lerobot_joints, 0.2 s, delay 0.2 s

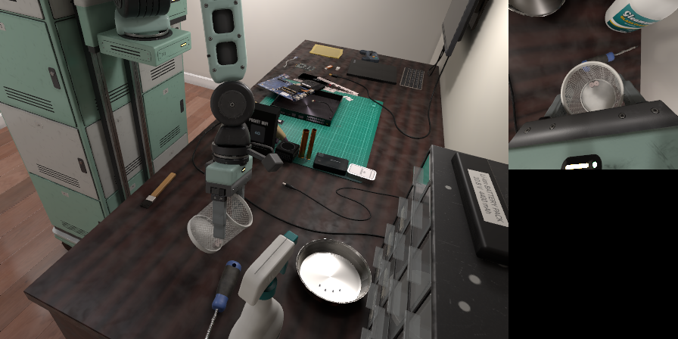R joints 31 50 -4 107 121 -9 19, 655 -472 127, 16 -33 -93, 5 -94 34, 77. Torso joints 747. Camera 838 -856 590, -27 74 -62, 92 40 7
{"j1.pos": 31.3, "j2.pos": 50.3, "j3.pos": -4.4, "j4.pos": 106.6, "j5.pos": 121.4, "j6.pos": -8.8, "j7.pos": 19.2, "grip.pos": 70, "t1.pos": 746.8}

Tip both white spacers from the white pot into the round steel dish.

{"j1.pos": 11.1, "j2.pos": 60.0, "j3.pos": -17.2, "j4.pos": 93.4, "j5.pos": 117.1, "j6.pos": -15.6, "j7.pos": 23.5, "grip.pos": 63, "t1.pos": 746.1}
